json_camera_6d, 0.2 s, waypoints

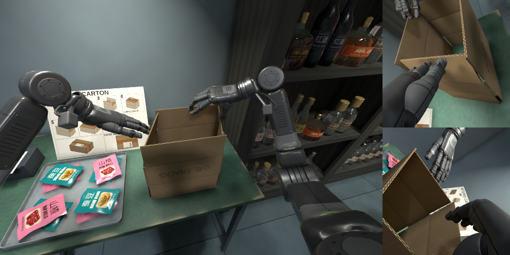R 56 -45 582, -40 54 74, -91 -23 -33, 96, tips 14 -17 121, 21 101 126, 4 106 125, -12 107 122, -28 101 104. L -222 55 496, -10 81 58, -79 29 -53, 29, tips 56 -104 74, 26 -142 99, 4 -153 102, -18 -145 97, -40 -122 85. Base. Head -27 35. Camera 1368, 3 -78 -62
{"right": {"position": [0.056, -0.045, 0.582], "rotation": [0.012, 0.813, -0.582, -0.915, -0.226, -0.335], "gripper": 0.096, "thumb": [0.014, -0.017, 0.121], "index": [0.021, 0.101, 0.126], "middle": [0.004, 0.106, 0.125], "ring": [-0.012, 0.107, 0.122], "little": [-0.028, 0.101, 0.104]}, "left": {"position": [-0.222, 0.055, 0.496], "rotation": [0.600, 0.513, -0.613, -0.794, 0.291, -0.534], "gripper": 0.029, "thumb": [0.056, -0.104, 0.074], "index": [0.026, -0.142, 0.099], "middle": [0.004, -0.153, 0.102], "ring": [-0.018, -0.145, 0.097], "little": [-0.040, -0.122, 0.085]}, "base": [0.000, 0.000, 0.000], "head": [-0.477, 0.611]}

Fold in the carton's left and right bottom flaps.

{"right": {"position": [0.031, -0.039, 0.582], "rotation": [0.012, 0.813, -0.582, -0.913, -0.229, -0.338], "gripper": 0.093, "thumb": [0.016, -0.011, 0.123], "index": [0.021, 0.106, 0.124], "middle": [0.004, 0.106, 0.125], "ring": [-0.012, 0.107, 0.122], "little": [-0.028, 0.104, 0.102]}, "left": {"position": [-0.201, 0.053, 0.497], "rotation": [0.600, 0.511, -0.615, -0.788, 0.244, -0.566], "gripper": 0.030, "thumb": [0.056, -0.104, 0.074], "index": [0.027, -0.144, 0.097], "middle": [0.004, -0.153, 0.102], "ring": [-0.018, -0.144, 0.097], "little": [-0.040, -0.123, 0.085]}, "base": [0.000, 0.000, 0.000], "head": [-0.475, 0.610]}
